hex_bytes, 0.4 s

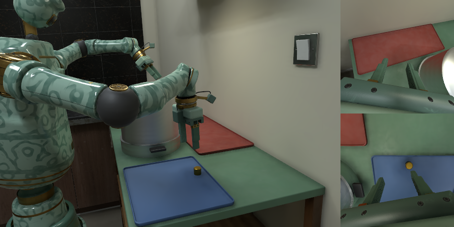R 44 297 799, 3 100 3, 48 1 -88, 64. L -72 132 1323, 62 77 -13, -22 1 -97, 44. Base. Camera 399, -2 24 97, 100 6 0

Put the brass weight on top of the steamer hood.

7F99B09C47D478589A6BE800800800800800800987800800800
